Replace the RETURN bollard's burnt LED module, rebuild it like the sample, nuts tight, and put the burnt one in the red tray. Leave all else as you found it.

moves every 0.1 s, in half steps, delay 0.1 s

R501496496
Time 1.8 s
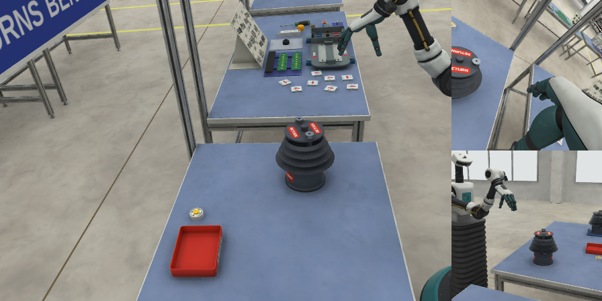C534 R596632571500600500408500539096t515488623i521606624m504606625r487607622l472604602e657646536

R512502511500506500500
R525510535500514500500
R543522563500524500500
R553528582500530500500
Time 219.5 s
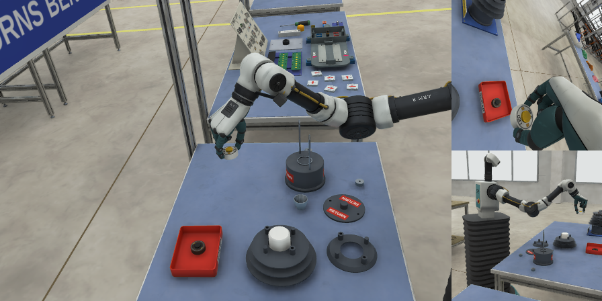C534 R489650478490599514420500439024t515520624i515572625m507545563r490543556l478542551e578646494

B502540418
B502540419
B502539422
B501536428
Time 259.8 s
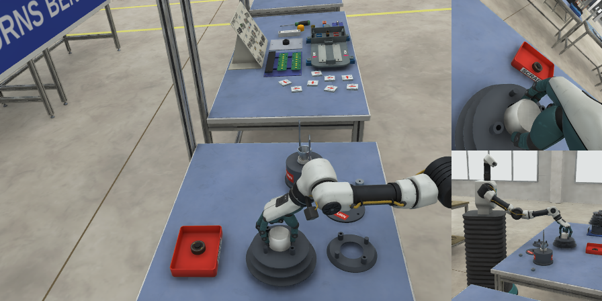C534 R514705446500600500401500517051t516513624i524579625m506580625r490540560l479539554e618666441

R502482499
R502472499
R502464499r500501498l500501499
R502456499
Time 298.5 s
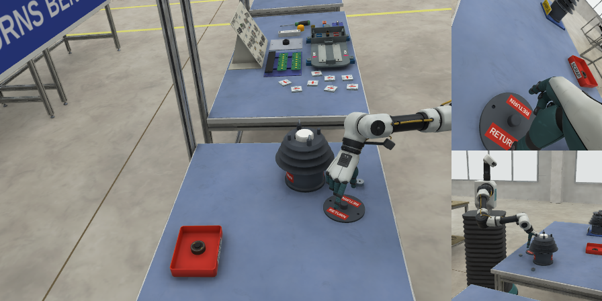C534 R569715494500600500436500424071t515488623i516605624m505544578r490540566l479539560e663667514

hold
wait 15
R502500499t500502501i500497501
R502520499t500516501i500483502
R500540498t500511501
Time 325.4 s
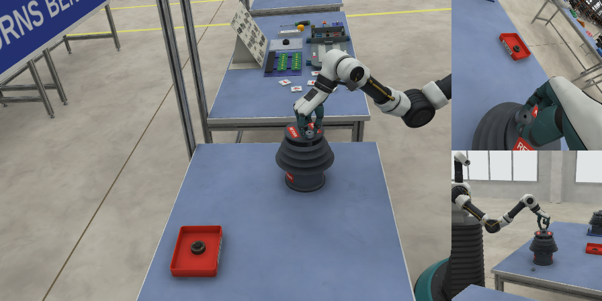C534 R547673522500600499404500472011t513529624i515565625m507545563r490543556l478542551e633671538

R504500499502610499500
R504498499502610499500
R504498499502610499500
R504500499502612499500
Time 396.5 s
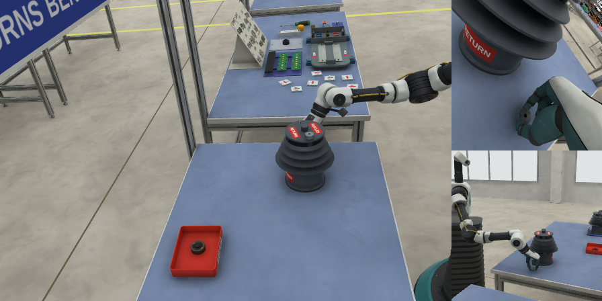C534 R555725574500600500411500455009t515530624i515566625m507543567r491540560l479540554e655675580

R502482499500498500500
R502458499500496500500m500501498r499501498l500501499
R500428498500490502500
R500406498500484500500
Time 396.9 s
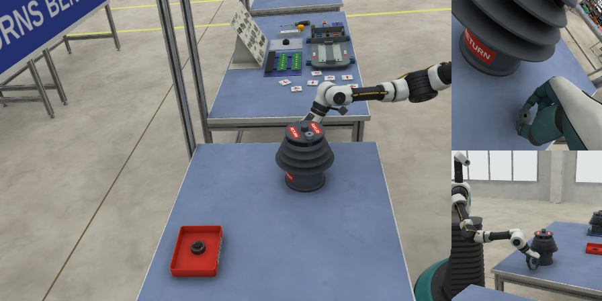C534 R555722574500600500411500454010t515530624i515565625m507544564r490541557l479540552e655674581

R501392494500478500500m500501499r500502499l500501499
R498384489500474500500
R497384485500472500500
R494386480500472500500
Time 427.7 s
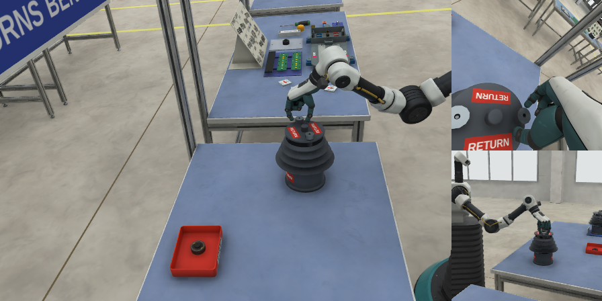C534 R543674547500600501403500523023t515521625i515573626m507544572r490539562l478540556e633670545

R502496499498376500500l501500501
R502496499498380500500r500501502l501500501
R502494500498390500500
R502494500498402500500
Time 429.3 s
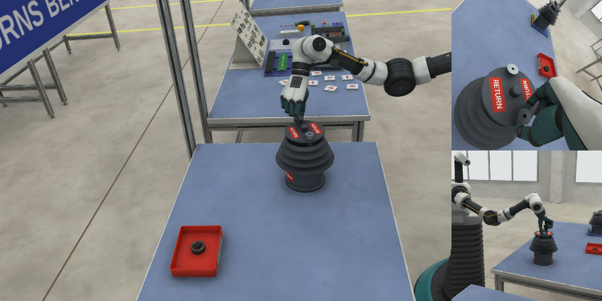C534 R543673547500600500452500412013t515527625i515566627m507543574r490540566l478539559e626652558

Rt501511497i502487496m500500497r500501498l501501498
Rt502515496i503483495r500500497
Rm500500497l501500497
R504496499500516500500m500500497r500500497l500500498
R504496501500552500500m500500497r500500497l500500498
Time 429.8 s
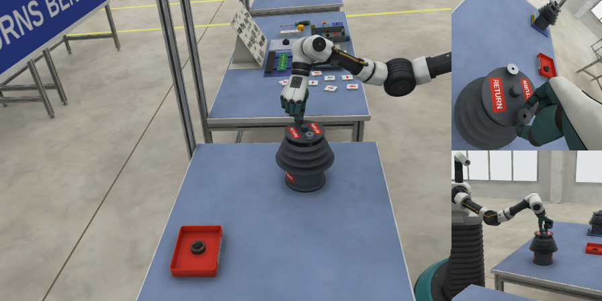C534 R543673547500600500452500413011t515528624i516565626m507544571r490540563l479540557e626652558

R504496501500584500500m500500497l500500498
R504496499500600500500m500500497r500500497l501501498
R504496499500604500500
R502496499500608500500m500500497r500501497l500501498
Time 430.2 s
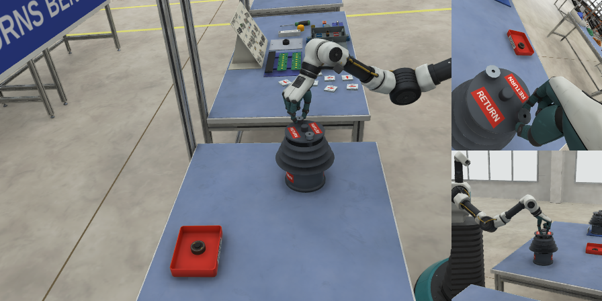C534 R543673547500600500409500459011t515528624i516565626m507544566r490540559l479541554e633665559

R502496499502608500500
R502496499502608500500
R505496497502610500500m500501498r500501499l500501498
R504496499502608499500
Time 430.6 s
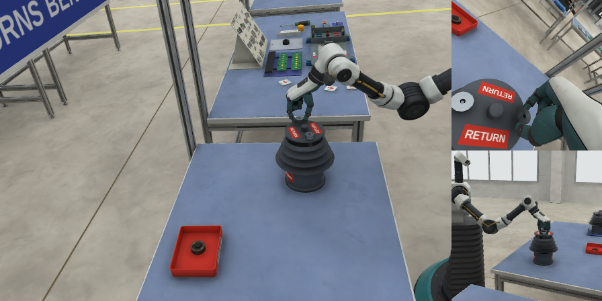C534 R543674547500600499402500521011t515528624i516565626m507544564r490541557l478541553e633669548

R502496499500608498500
R503496497500608498500r499501499
R503496497502606500500
R503496497502600499500
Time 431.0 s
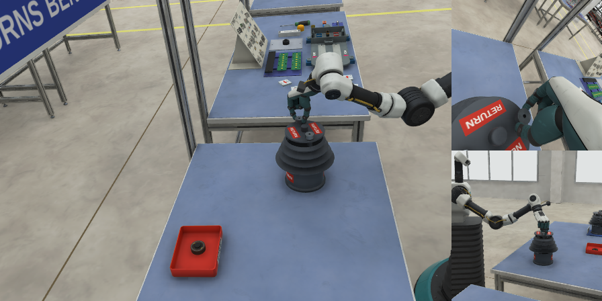C534 R543674547500600499441501581012t515528624i516565626m507545563r490542556l478542551e629665532

R503494497502592499500
R504494499500564500500
hold
R504496499500508500500
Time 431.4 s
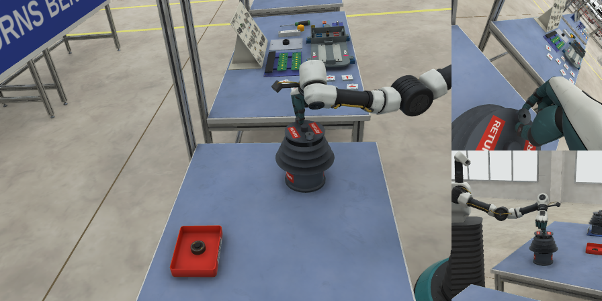C534 R543674547500600500490500600012t515528624i516565626m507545563r490542556l478542551e623651524

hold
hold
hold
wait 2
R503494497500494500500t501512497i501487496r500501500
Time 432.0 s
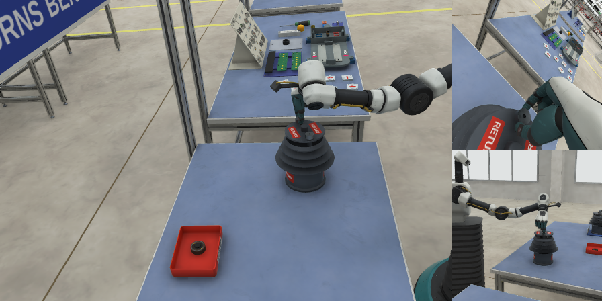C534 R543674547500600500492500600012t515528624i516565626m507545563r490542556l478542551e622649523

R503494497500482500500t500505499i500494499
R502496499500454502500t500499500i500501500r500499500
R504496499500428502500t500497500i501502500r500499500
R504496501500404500500t500495500i501504500
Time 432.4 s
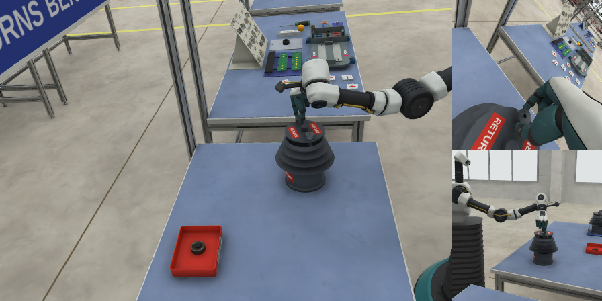C534 R543674547500600500472500596013t516527625i515567626m507545563r490542556l478542551e624653524

R504496501500390500500t500492500i501508499m500499504r500500503l500499503
R504496501500382500500t500495500i500506499m500498507r500499504
R504496501500378500500i499503500m499499508l501498506
R502496500500378500500i499500500m499500506r500499506l500499503
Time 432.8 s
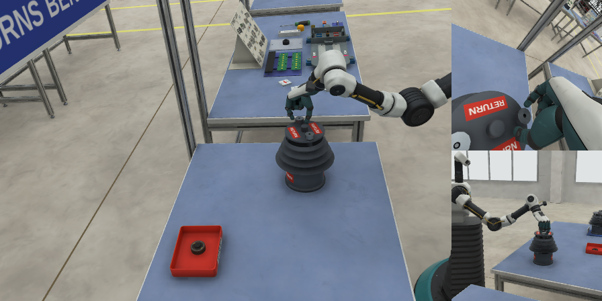C534 R543673547500600500415500552023t515521625i516574625m507543568r490541559l478541554e631667535

R502496499500376500500m500501504l500500503
R502496499498376500500m500500502r500500504l500500502
R502496499498376500500m500500502r500500502
R504496501496380499500
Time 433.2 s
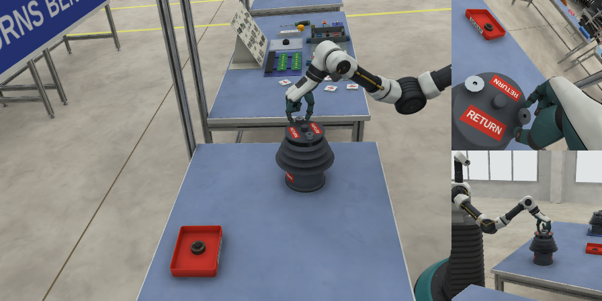C534 R543674547501600501404501471023t515520624i515573625m506543573r490540565l478540558e633667554

R502494499496392499500r500500501l501500501
R502494500498402500500
R502494499498434501500
R504496499498470501500l500499501
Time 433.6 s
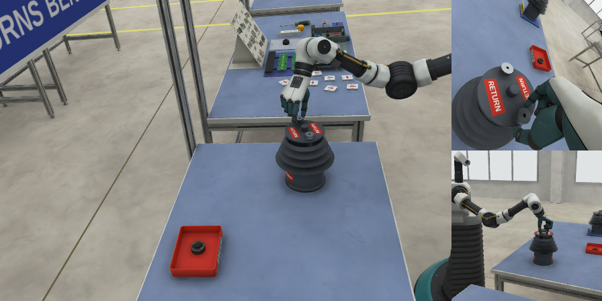C534 R543674547500600501446501416023t515520624i515573625m506543574r490540566l479540559e627655559

R506496499
R506496501500500500500
R504496499
Rt500505500i500495500
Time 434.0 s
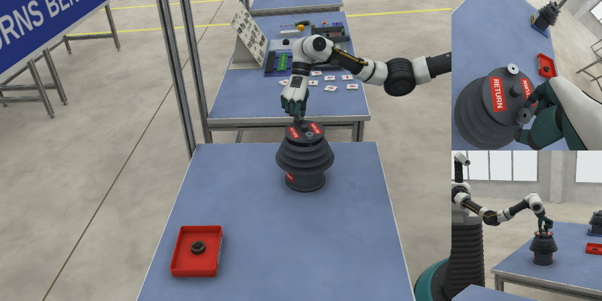C534 R543674547500600500452500412023t515520624i515573625m506543574r490540566l478539559e626652558

hold
Rt500505500i500495500
Rt500505500i500495500
Ri500495500
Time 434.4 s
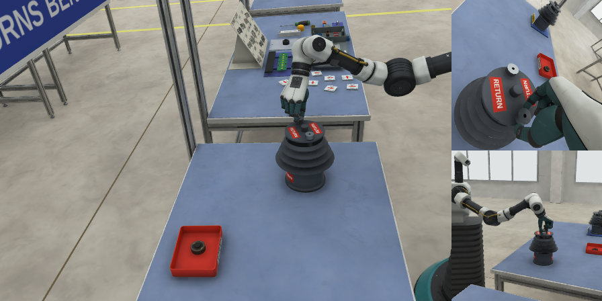C534 R543674547500600500452500412014t516526625i515568625m506543574r490540566l478539559e626652558

Rt499504500i500495500
Rt499501500i500498500
Rt500506498i501494498m500500499r500500499l501500499
Rt501511497i502488497m500500497r500500497l501500497
Rt501514496i502485496
R504494499500506500500i502486496m500500497r500500497l501500497
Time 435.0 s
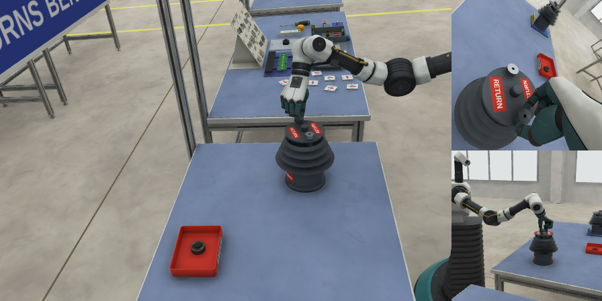C534 R543674547500600500452500412011t515529624i515565625m506543573r490540565l479539558e626652558

R504494499500516500500t501514496i502485495m500500497r500500497l501500497
R504496499500526500500m500500497
R504494499502532500500m500500497r500500497l500500498
R504494499502534500500t503514496i502486496m500500497r500500497l500500498
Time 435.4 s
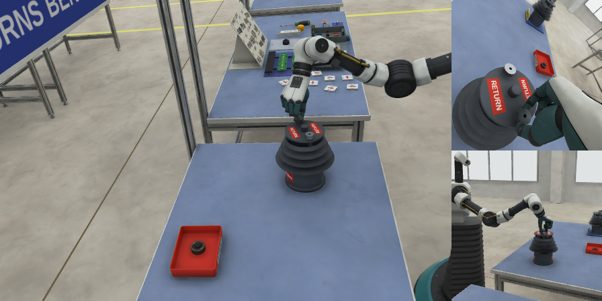C534 R543674547500600500444500417010t515529624i516565625m506543569r490540561l479539555e627654559

R502496500500534500500
R502496500500534500500m500500497r500501498l500501498
R504496499500554500500
R502496499502582500500
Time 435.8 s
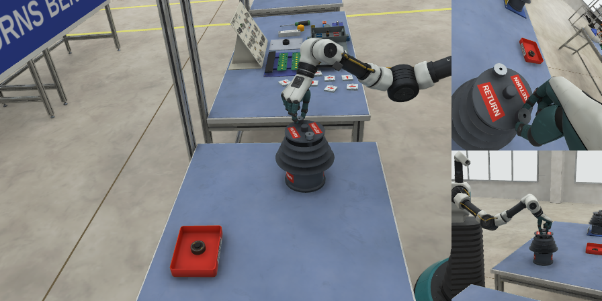C534 R543674547500600500427500432010t516529624i516565626m506544566r490540558l479539553e630659561

R502496499500602500500m500501498r500501499l500501499
R502496499500608500500
R502496499500608500500
R502496499502610500500r499501499l500501500
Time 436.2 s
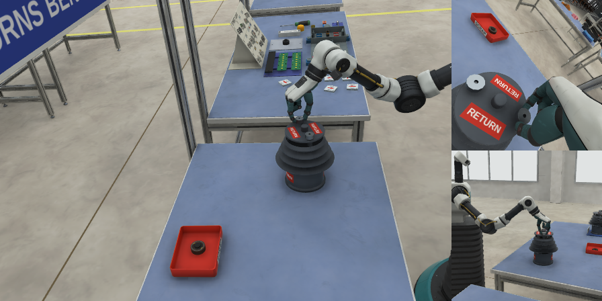C534 R543674547500600499401500486010t516529624i516565626m506544563r490541557l478541551e634668554

R502496499502610499500
R502496499502610499500
R502496499502608499500
R502496499502608499500
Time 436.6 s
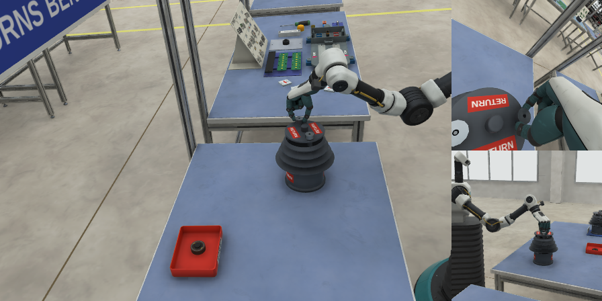C534 R543674547500600499423500564011t516529624i516564625m506545563r490542556l478542551e630666533

R502496499502602499500
R502494499502596500500
R504494499502576500500
R504494499500544500500
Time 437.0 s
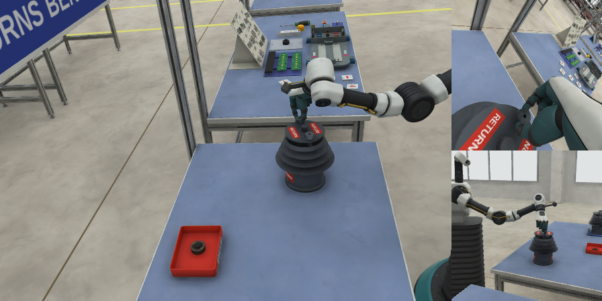C534 R543674547500600500472500596011t515529624i516564625m506545563r490542556l478542551e625656525

hold
hold
hold
hold
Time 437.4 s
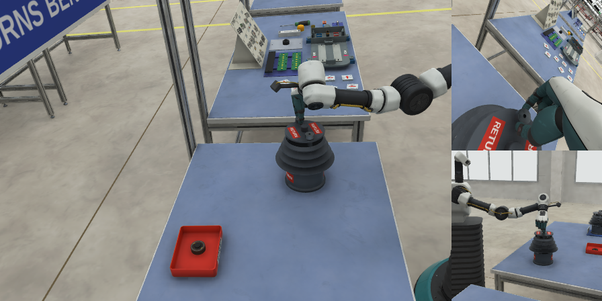C534 R543674547500600500492500600011t516529624i516564625m506545563r490542556l478542551e622649523

hold
hold
R502494499
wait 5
R502494499500494500500t502509498i501492498
R502494499500484500500t500501500i500499500
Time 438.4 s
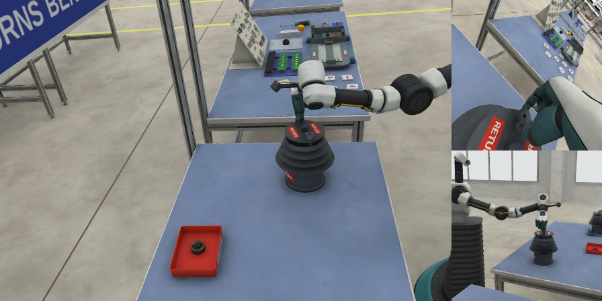C534 R543674547500600500491500600011t516529624i516564625m506545563r490542556l478542551e622649523

R502494499500456502500t500498500i500502500
R504494499500426502500t500496500i500503500
R504496499500404500500t500493500i500507500m500500502r500499501l500499501
R504498501500390500500i500507500m500499506r500500503l500500503
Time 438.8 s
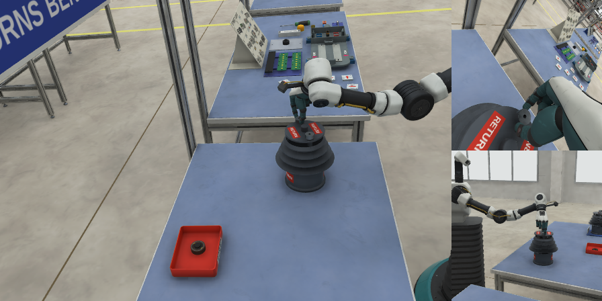C534 R543673547500600500465500594014t516527624i516567626m506545563r490542556l478542551e625657526

R504498501500382500500i500504500r500499504l501498505
R504496501500378500500m500500506r500499507l501499503
R504496499500376500500t499500500i499499500m500500506l501497504
R502496499500376500500r500500505
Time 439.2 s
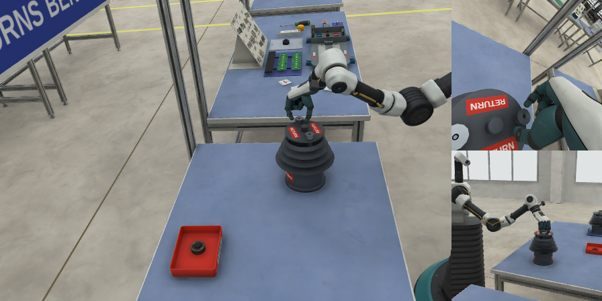C534 R543673547500600500410500543022t516521624i516573626m506544569r490541561l478540555e632669540

R502496499498376500500m500500503r500500502l501499503
R502494499498378500500r500500501
R504496499498380500500l500501501
R504496499496390499500l500501501
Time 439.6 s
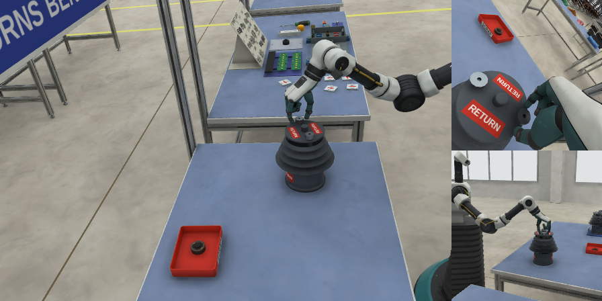C534 R543673547501600501408501462022t515521624i515573626m507544574r490540566l479538559e633665558

R502496500496402499500
R502494499498434501500
hold
R506496499500494500500
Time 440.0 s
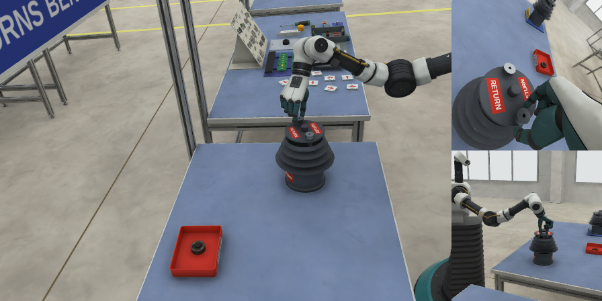C534 R543673547500600500450500414022t515521624i515573626m507544574r490540566l479539559e626652558

hold
hold
Rt500505500i500493500
hold
